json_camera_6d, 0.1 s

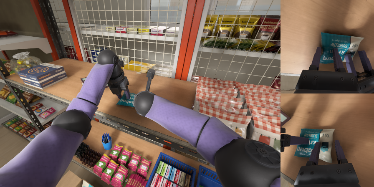R 10 27 506, -3 0 100, 99 11 3, 37. L -70 10 529, 19 66 72, 96 2 -27, 30. Camera 322, 0 -83 -55
{"right": {"position": [0.010, 0.027, 0.506], "rotation": [0.109, -0.994, 0.002, 0.994, 0.109, 0.034], "gripper": 0.037}, "left": {"position": [-0.070, 0.010, 0.529], "rotation": [0.194, -0.748, 0.635, 0.962, 0.017, -0.273], "gripper": 0.030}}

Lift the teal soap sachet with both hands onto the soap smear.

{"right": {"position": [0.007, 0.027, 0.506], "rotation": [0.108, -0.994, 0.004, 0.994, 0.108, 0.032], "gripper": 0.009}, "left": {"position": [-0.067, 0.011, 0.527], "rotation": [0.195, -0.748, 0.635, 0.962, 0.019, -0.273], "gripper": 0.009}}
